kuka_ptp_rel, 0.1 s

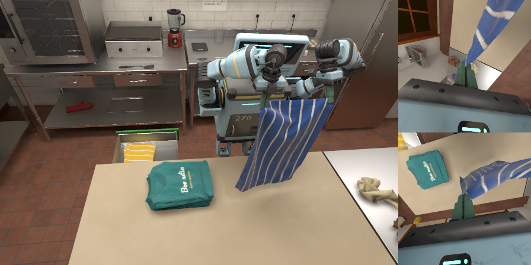R joints 156 15 -95 68 135 -115 62, 382 -86 1429, 1 -2 -100, 1 100 -2, 2. L joints 167 35 -99 96 -64 108 -31, 377 207 1434, 43 17 -89, -90 1 -43, 2. Torso joints 490. Base. Camera 1169 -465 2004, -74 11 -67, 12 99 3

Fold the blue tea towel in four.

R: PTP_REL {A1 0.02, A2 0.24, A3 0.04, A4 0.23, A5 -0.01, A6 -0.04, A7 0.02}
R: GRIP(0.0)
L: PTP_REL {A1 0.02, A2 0.25, A3 0.02, A4 0.36, A5 0.02, A6 -0.02, A7 0.12}
L: GRIP(2.9)
